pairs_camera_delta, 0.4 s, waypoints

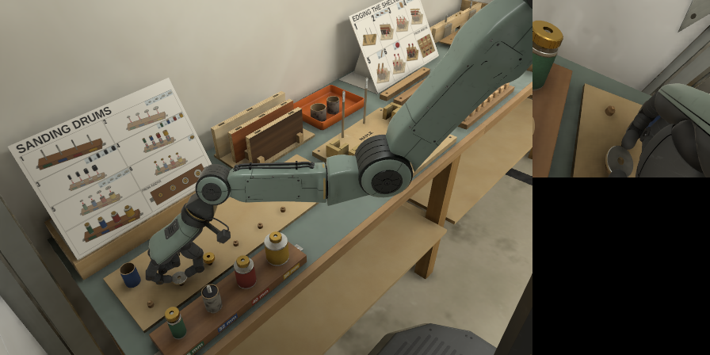R -203 234 996, 7 78 62, -95 24 -20, 16, tips 22 32 129, 23 80 130, 8 53 78, -13 51 69. Base. Camera 815, -9 -77 -63

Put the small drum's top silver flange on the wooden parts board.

position x=+1 y=+4 z=+3 rotation rx=+0.0 ry=-0.4 rz=-0.3 grip=-5 thumb thumb_x=+0 thumb_y=+2 thumb_z=-2 index index_x=+0 index_y=-3 index_z=-2 middle middle_x=+0 middle_y=+0 middle_z=+1 ring ring_x=+0 ring_y=-1 ring_z=+0 | base forward=+0 left=+0 turn_left=+0.0
